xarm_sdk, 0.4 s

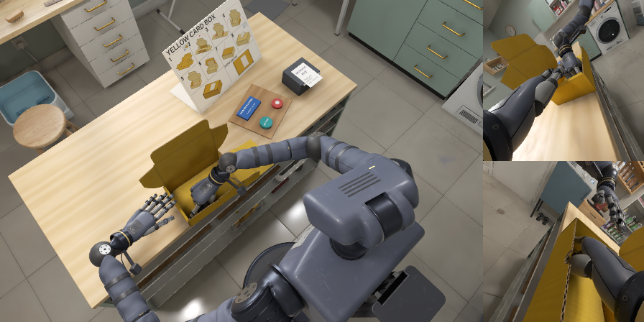R 469 129 855, 1 21 -98, 5 98 21, 0, tips 32 78 94, 29 112 121, 5 40 64, -10 37 59, -22 37 54. L 497 285 928, 8 -40 -91, -17 90 -41, 28, tips 58 -104 73, 26 -142 98, 4 -152 104, -17 -143 100, -39 -122 86. Base. Camera 78 260 2025, 34 -28 -90, -66 -75 -1
right.set_servo_cartesian([469.1, 128.8, 855.3, 167.9, 0.1, 177.2])
right.set_gripper_position(0)
right.move_thumb(32.4, 77.8, 94.3)
right.move_index(29.0, 112.0, 120.5)
right.move_middle(5.3, 40.4, 63.8)
right.move_ring(-10.1, 37.5, 58.7)
right.move_little(-22.2, 37.3, 54.3)
left.set_servo_cartesian([497.1, 284.6, 928.2, -156.0, 0.0, -169.0])
left.set_gripper_position(252)
left.move_thumb(57.6, -103.7, 73.4)
left.move_index(26.5, -142.1, 98.2)
left.move_middle(3.8, -152.0, 103.8)
left.move_ring(-17.4, -142.5, 100.2)
left.move_little(-39.3, -122.3, 86.2)
base.move(0.0, 0.0, 0.0)

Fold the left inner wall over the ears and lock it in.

right.set_servo_cartesian([468.8, 124.9, 846.5, 169.9, 0.2, 177.4])
right.move_thumb(32.4, 78.5, 94.4)
right.move_index(28.0, 95.1, 125.5)
right.move_middle(5.3, 40.4, 63.7)
right.move_ring(-10.2, 37.6, 58.9)
right.move_little(-21.7, 36.4, 54.9)
left.set_servo_cartesian([505.0, 275.0, 903.0, -156.0, 0.0, -173.6])
left.set_gripper_position(266)
left.move_thumb(55.9, -104.1, 74.7)
left.move_index(26.7, -143.0, 97.3)
left.move_middle(4.8, -154.5, 101.3)
left.move_ring(-18.0, -145.3, 97.4)
left.move_little(-39.4, -122.6, 85.8)
